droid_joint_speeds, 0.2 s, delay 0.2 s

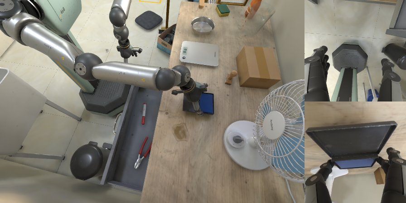R joints 72 21 -37 34 -56 -40 -26, 857 -302 864, 56 5 -83, -6 100 1, 103, tips 0 -62 145, 23 81 144, 0 59 147, -23 85 142. L joints 91 2 -106 101 -74 -2 -81, 407 -55 758, 0 0 -100, 0 -100 0, 126, tips 0 76 145, 23 -74 147, 0 -74 147, -23 -74 147. Torso joints 639. Camera 707 -614 1478, -12 40 -91, 98 21 -4

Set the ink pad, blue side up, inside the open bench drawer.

[-0.42, 0.36, 0.20, 1.12, -0.59, -0.24, 0.72, 0.30, 0.000, 0.000, 0.000, 0.000, 0.000, 0.000, 0.000, 0.000, 0.000, 0.000, 0.000, 0.000, 0.00, 0.00, 0.00, 0.00, 0.00, 0.00, 0.00, 0.00, 0.000, 0.000, 0.000, 0.000, 0.000, 0.000, 0.000, 0.000, 0.000, 0.000, 0.000, 0.000, 0.000]
